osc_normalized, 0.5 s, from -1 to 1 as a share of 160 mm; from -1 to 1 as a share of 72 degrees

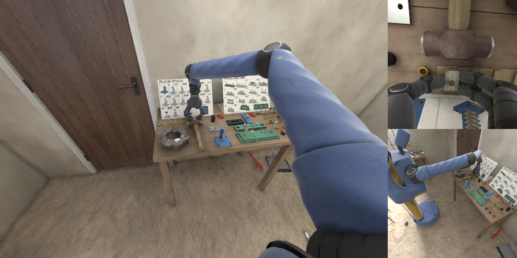R 957 -229 819, 0 2 -100, 8 100 2, 23, tips 0 -24 158, 15 22 160, -15 21 160. Base. Head -14 38. Camera 142 -25 1380, 76 -19 -62, -24 -97 0

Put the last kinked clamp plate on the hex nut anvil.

[-0.016, 0.011, 0.236, 0.001, 0.001, -0.070, 0.89, 0.000, 0.000, 0.000, 0.000, 0.000, 0.000, 0.000, 0.000, 0.000, 0.000, 0.000, 0.000, 0.000, 0.000]
